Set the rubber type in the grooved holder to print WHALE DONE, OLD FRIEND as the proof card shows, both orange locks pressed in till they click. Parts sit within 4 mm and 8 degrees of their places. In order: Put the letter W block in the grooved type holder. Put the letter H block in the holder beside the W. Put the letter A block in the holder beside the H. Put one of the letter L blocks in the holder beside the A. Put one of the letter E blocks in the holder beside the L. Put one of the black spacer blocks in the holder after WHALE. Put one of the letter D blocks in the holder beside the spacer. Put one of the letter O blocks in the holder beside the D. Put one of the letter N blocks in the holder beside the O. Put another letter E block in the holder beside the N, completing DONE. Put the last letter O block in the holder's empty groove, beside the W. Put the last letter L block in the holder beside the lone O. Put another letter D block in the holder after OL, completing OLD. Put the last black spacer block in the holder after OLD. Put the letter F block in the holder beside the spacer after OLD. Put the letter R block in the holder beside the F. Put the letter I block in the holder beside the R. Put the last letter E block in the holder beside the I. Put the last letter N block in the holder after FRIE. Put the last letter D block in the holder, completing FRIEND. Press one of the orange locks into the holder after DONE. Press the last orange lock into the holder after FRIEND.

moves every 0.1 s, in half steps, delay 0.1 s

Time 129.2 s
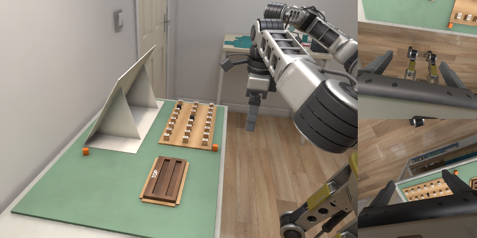C530 R578585481500600500472500404110e627542534 L551586406500600500528500596110e557544336

hold
B501500504
B503500513
B506500527
B509500540
R497500497 L499500498 B512501552
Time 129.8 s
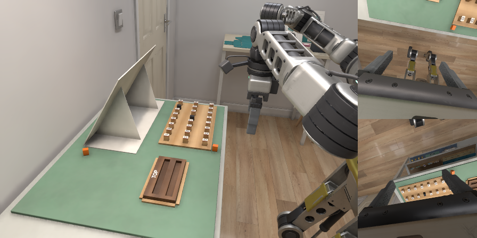C530 R572585477500600500479500402110e616542533 L549585400500600500521500598110e561544330

L500500497 B514501561
B516501569
B517501574
B517501577
B517501576
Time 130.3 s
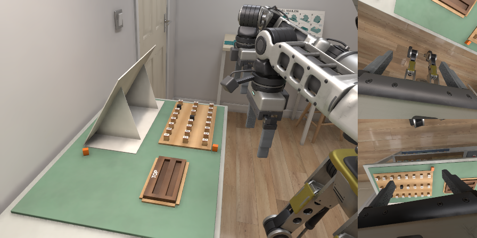C530 R549585455500600500505500400110e578541521 L547585375500600500495500600110e577544310

B517501573
R500500500 B516501568
B513501561
L500500500 B511501551
B509501540
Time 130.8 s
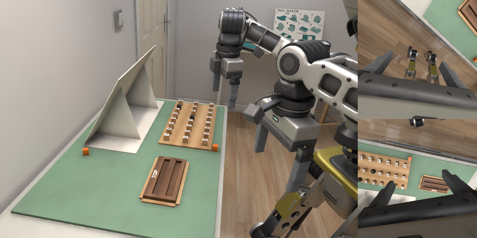C530 R534585429500600500530500405110e546541501 L552585351500600500470500595110e595544297

B506500527
R500500503 B503500513
L500500503
hold
hold
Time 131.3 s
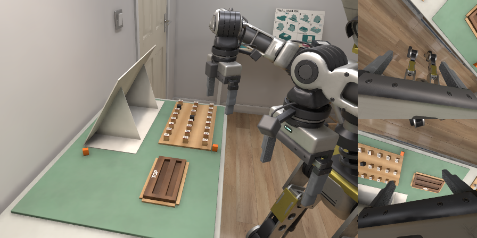C530 R532585425500600500534500406110e540542496 L553586348500600500467500594110e599544294

R500500500 L500500500
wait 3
R497502503499504498500
R488508510496512498500
R477514519492524496500
R467520529489536493500e513534536
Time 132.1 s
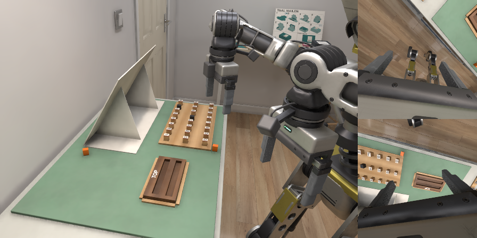C530 R529586427501600497525496403110e542544499 L553586348500600500467500594110e599544295

R457528542488548492500e519546546
R451538557488558492500e530550556
R447546574490568490500e539546558
R447554594491574489500e553550565
R451562611493580488500e563550565
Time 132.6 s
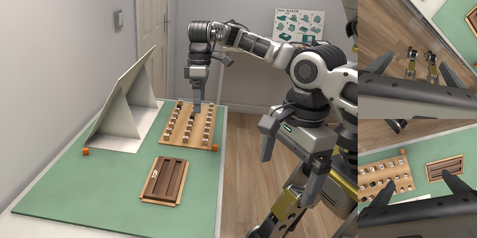C530 R516597444505599484469487406110e551556514 L553586348500600500467500594110e599544294

R460568629498586488500
R473570645502588490500
R490568657505586491500
R505562663509582492500
R520552661514578492500
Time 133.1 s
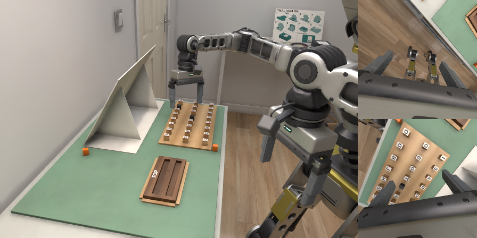C530 R511615483501599484410493457110e573564529 L553586348500600500467500594110e599544294

R532542654515572493500
R539532641516564495500e576490521 Le500502500
R542522623516552497500e564482513
R538512598516540497500
R529506571512530498500
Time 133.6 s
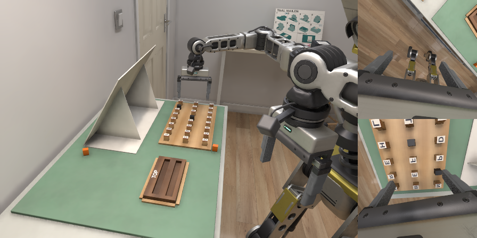C530 R521623519500600497400500510110e592562534 L553586348500600500467500594110e599544295

R520504543507518499500
R509502518
hold
R499500498500500500500
hold
R500500500500500500460
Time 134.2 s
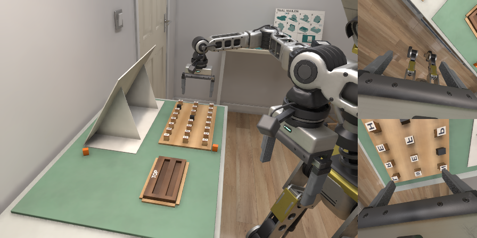C530 R523623524500600500402500518110e595561534 L553586348500600500467500594110e599544295

R500510500500500500460
R499522498500500500460
R497528500500500500460
R498530501500500500468
R500532500
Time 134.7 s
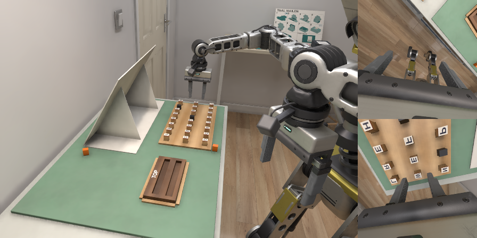C530 R523628524500600500402500518029e594561534 L553586348500600500467500594110e599544295

R500536500
R500530500
R500520500
R500510500
hold
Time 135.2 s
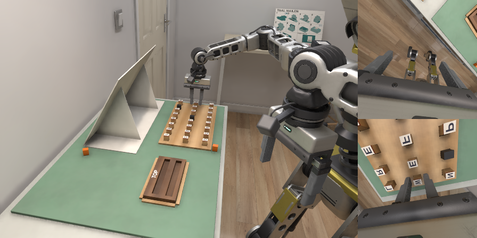C530 R523635524500600500402500518029e592561534 L553586348500600500467500594110e599544295

hold
R500500500500500500471
hold
hold
hold
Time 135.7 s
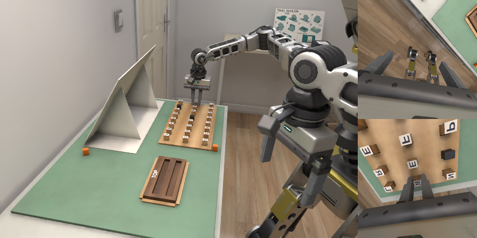C530 R523635524500600500402500518017e592561534 L553586348500600500467500594110e599544295

R500498500
R500482500
R499462498
R494448479
R488442453
R480458424
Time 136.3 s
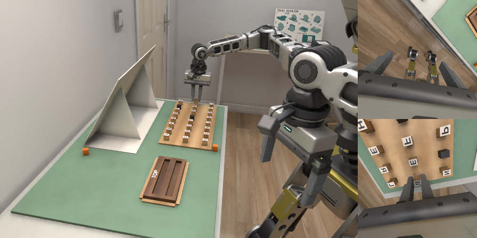C530 R522627521499600500402499518017e592560534 L553586348500600500467500594110e599544295

R473482403
R469498394
R470502393
R470500393
R470500393
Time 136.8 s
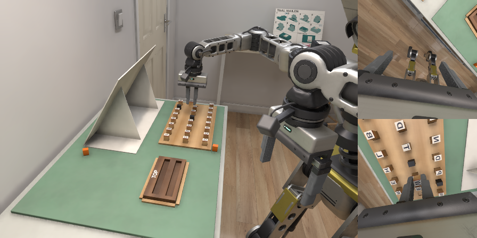C530 R515623495500600500402500518017e576564530 L553586348500600500467500594110e599544295

R469500391
R469500391e416514457
R470500393e419506450
R470500393e422510442
R470500393e426514437
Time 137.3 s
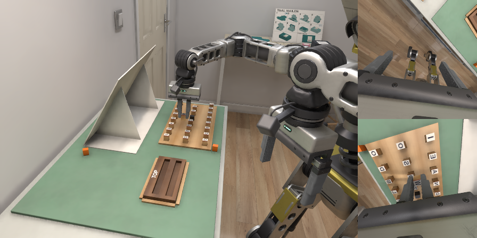C530 R507623467500600500402500518017e554567517 L553586348500600500467500594110e599544294

R470502393e428508430
R470500393e430506420
R472498392
R472504395
R473512399
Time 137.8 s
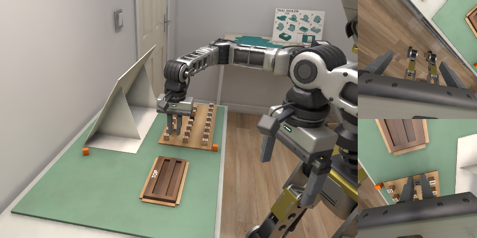C530 R499623438500600500402500518017e536570496 L553585348500600500467500594110e599544295

R478516418
R485520443
R492514471
hold
hold
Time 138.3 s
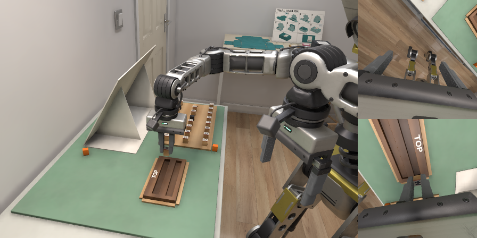C530 R495627422500600500402500518017e531572484 L553586348500600500467500594110e599544295

hold
R502510499
R502520499
R503524500
R501522502
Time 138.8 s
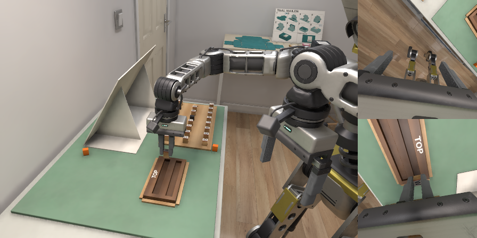C530 R495629421500600500402500518017e531573484 L553586348500600500467500594110e599544294

R501520502
R500518500
R501516502
R501514504
hold
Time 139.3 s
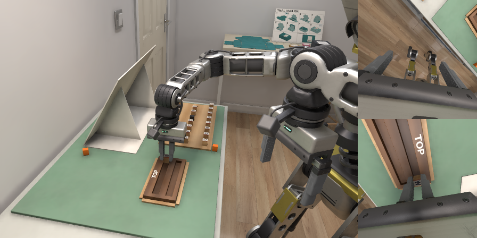C530 R495634422500600500402500518017e532575484 L553586348500600500467500594110e599544294

hold
hold
hold
R500502500500500500512
hold
hold
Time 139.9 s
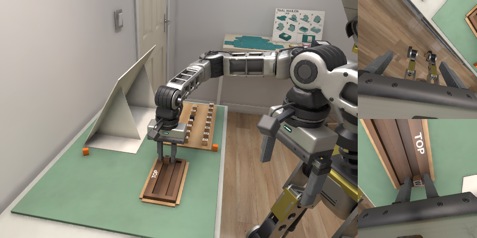C530 R495635422500600500402500518029e532575484 L553586348500600500467500594110e599544294

hold
R500490500
R500472500
R508462517
R526464546
R541474570
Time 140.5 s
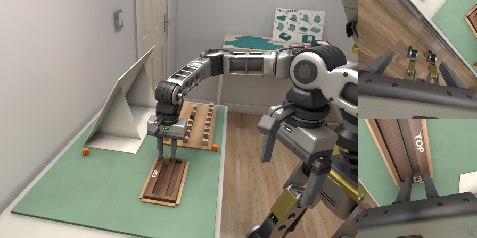C530 R497629425500600500402500518029e533572489 L553586348500600500467500594110e599544294

R548488585
R550498588
R552502589
R552500589
R553500591
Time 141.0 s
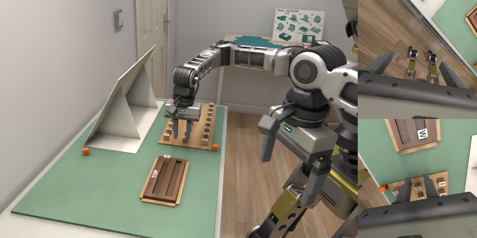C530 R510627447499600500402499518029e548570512 L553586348500600500467500594110e599544294

R553500588
R553500588
R552500589
R552500589
R552504589
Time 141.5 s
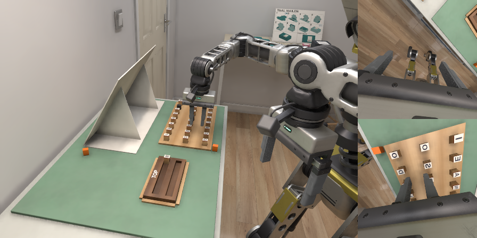C530 R524627471499600500402499518029e572565528 L553586348500600500467500594110e599544294

R549506586
R542510571e583486523
R531514552
R518512532
hold
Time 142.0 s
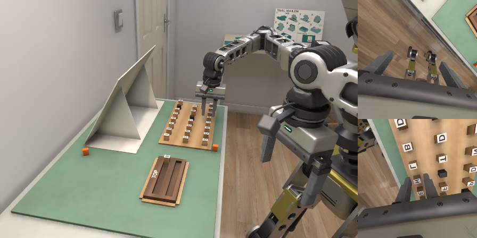C530 R535629489499600500402500518029e591561533 L553586348500600500467500594110e599544294

hold
hold
R500516500
R500532500
R500530500
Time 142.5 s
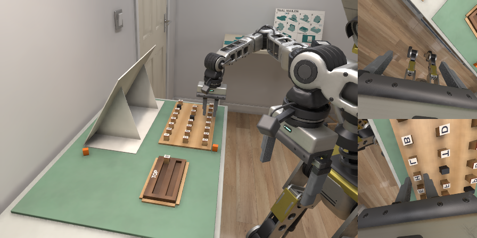C530 R535632490500600500402500518029e590561533 L553586348500600500467500594110e599544295

R500518500
R500508500
R500504500
hold
R500500500500500500471
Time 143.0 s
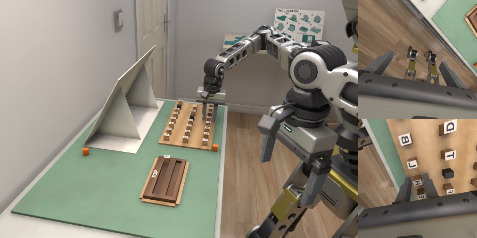C530 R535635490500600500402500518029e590561533 L553586348500600500467500594110e599544295

hold
hold
hold
R500496500
R502480499
R499460496
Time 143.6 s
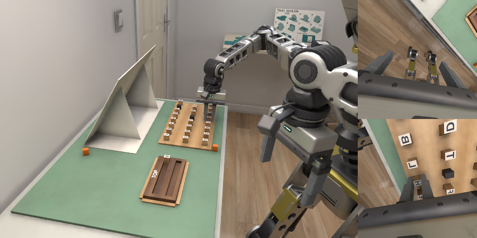C530 R535634490500600500402500518017e590560533 L553586348500600500467500594110e599544295

R487446477
R472444453
R458464426
R448486411
R445500403
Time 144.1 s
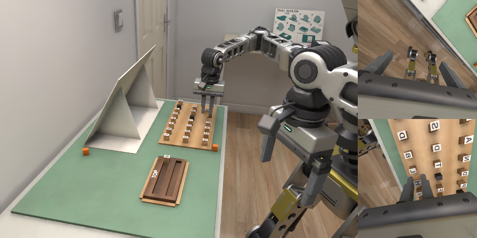C530 R528623478500600500402500518017e575564529 L553586348500600500467500594110e599544295

R447502402
R447500402
R444500401e406510432
R445500403e413508421
R445500403e422512416
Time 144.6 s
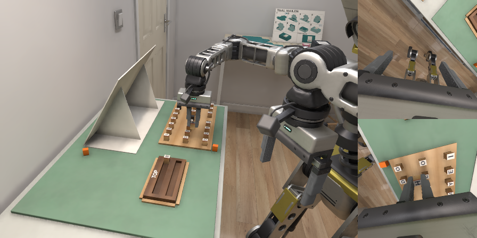C530 R514623452500600500402500518017e548569512 L553586348500600500467500594110e599544295

R448502403e431510414
R445502403
R446504405
R451510411
R460518432
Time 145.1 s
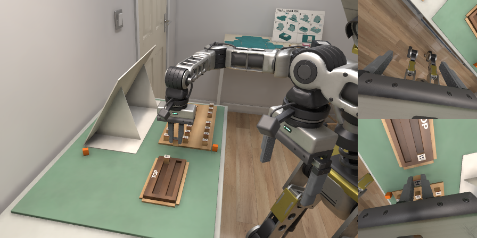C530 R499624427500600500402500518017e533571488 L553586348500600500467500594110e599544295

R474520454
R488514479
R495504494
hold
hold
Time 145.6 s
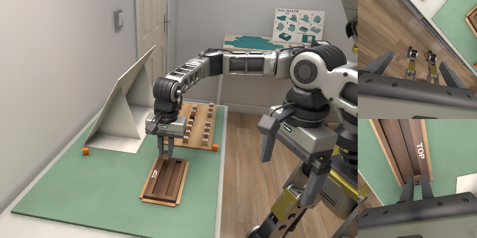C530 R494627418500600500402500518017e530572481 L553586348500600500467500594110e599544295

R500510500
R500518500
R500524500
R500522500
R501520502
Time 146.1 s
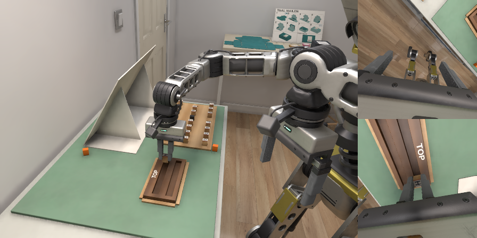C530 R494631418500600500402500518017e530574481 L553586348500600500467500594110e599544295

R501518502
R500516503
R501512504
R500506503
hold
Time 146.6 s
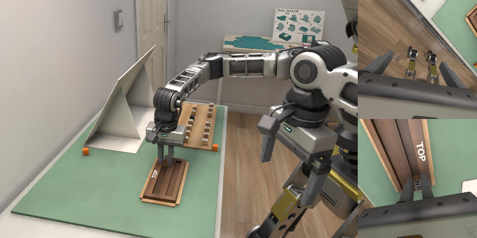C530 R495635419500600500402500518017e531576481 L553586348500600500467500594110e599544295

R500502500
hold
R500502500500500500512
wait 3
R500496500
R500480500
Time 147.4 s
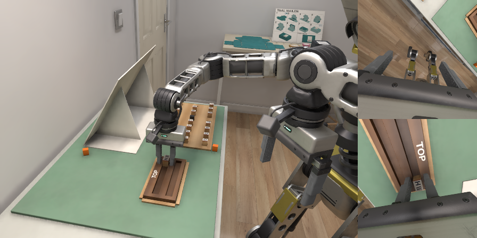C530 R495635419500600500402500518029e531576481 L553586348500600500467500594110e599544295

R501464507
R500462536
R503470567
R503482590
R503494600
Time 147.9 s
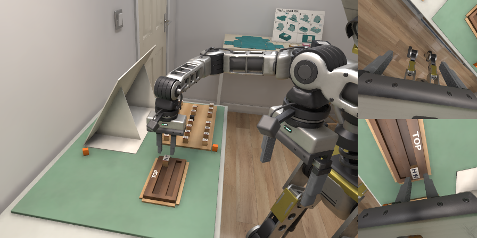C530 R495627428499600500402499518029e535572492 L553586348500600500467500594110e599544295

R504500604
R504500604
R504500604
R504502604
R505506601
